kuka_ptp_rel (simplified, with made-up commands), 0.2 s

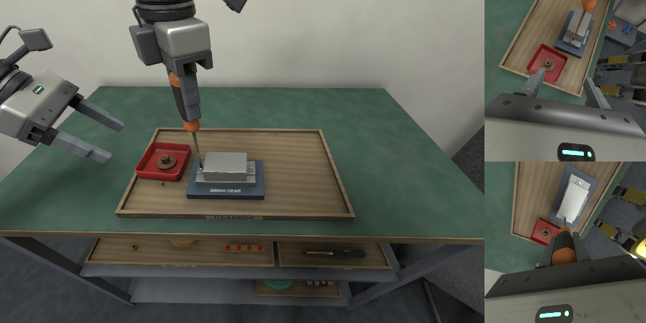R joints 127 -9 -109 69 -47 83 121, 405 106 198, 0 0 -100, -78 -62 -1, 29. L joints 29 62 -5 114 -74 93 -40, 388 253 138, 14 -64 -75, -98 -21 0, 75. Torso joints 363. Base. Head 3 46. Camera 120 4 376, 69 4 -72, 6 -100 0

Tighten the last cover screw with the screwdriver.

R: PTP_REL {A1 -0.99, A2 0.17, A3 2.06, A4 -0.65, A5 -1.99, A6 1.86, A7 -10.94}
R: GRIP(18.8)
L: PTP_REL {A1 -0.02, A2 0.01, A3 0.02, A4 0.05, A5 0.00, A6 -0.02, A7 0.03}
